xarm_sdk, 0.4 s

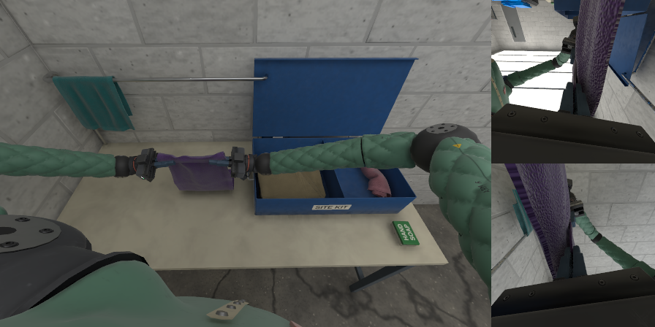R 576 328 279, -39 90 17, -91 -36 -21, 3. L 522 468 278, 33 -93 17, 91 36 21, 3. Base. Head 20 49. Camera 137 36 859, 61 22 -76, 34 -94 0
right.set_servo_cartesian([575.8, 328.1, 279.2, -51.0, 74.3, 61.5])
right.set_gripper_position(25)
left.set_servo_cartesian([521.8, 467.7, 278.1, 51.3, 74.1, -18.3])
left.set_gripper_position(26)
base.move(0.0, 0.0, 0.0)
head.move(20.1, 48.8)

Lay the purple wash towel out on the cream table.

right.set_servo_cartesian([531.1, 311.6, 257.9, -73.6, 67.4, 38.0])
right.set_gripper_position(31)
left.set_servo_cartesian([477.0, 453.3, 256.7, 73.6, 67.3, 4.8])
left.set_gripper_position(32)
base.move(0.0, 0.1, 0.0)
